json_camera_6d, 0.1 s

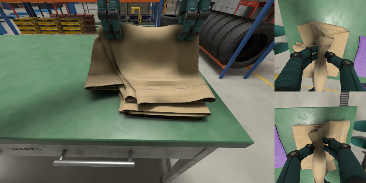R 119 -146 269, 0 81 59, -2 59 -81, 7, tips 0 -13 144, 12 11 146, -12 12 146. L -57 -152 274, 0 80 60, 4 -60 80, 7, tips 0 14 144, 12 -10 146, -12 -10 146. Base. Head 0 43. Camera 1036, 0 -73 -68
{"right": {"position": [0.119, -0.146, 0.269], "rotation": [1.000, 0.008, -0.014, -0.016, 0.592, -0.806], "gripper": 0.007, "thumb": [0.000, -0.013, 0.144], "index": [0.012, 0.011, 0.146], "middle": [-0.012, 0.012, 0.146]}, "left": {"position": [-0.057, -0.152, 0.274], "rotation": [-0.999, -0.028, 0.032, 0.043, -0.599, 0.800], "gripper": 0.007, "thumb": [0.000, 0.014, 0.144], "index": [0.012, -0.010, 0.146], "middle": [-0.012, -0.010, 0.146]}, "base": [0.000, 0.000, 0.000], "head": [0.001, 0.750]}

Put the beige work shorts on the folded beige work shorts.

{"right": {"position": [0.119, -0.145, 0.282], "rotation": [1.000, 0.008, -0.014, -0.016, 0.579, -0.815], "gripper": 0.000, "thumb": [0.000, 0.005, 0.135], "index": [0.012, -0.005, 0.139], "middle": [-0.012, -0.005, 0.139]}, "left": {"position": [-0.057, -0.150, 0.288], "rotation": [-0.999, -0.027, 0.032, 0.042, -0.584, 0.810], "gripper": 0.000, "thumb": [0.000, -0.005, 0.135], "index": [0.012, 0.007, 0.139], "middle": [-0.012, 0.006, 0.138]}, "base": [0.000, 0.000, 0.000], "head": [0.001, 0.747]}
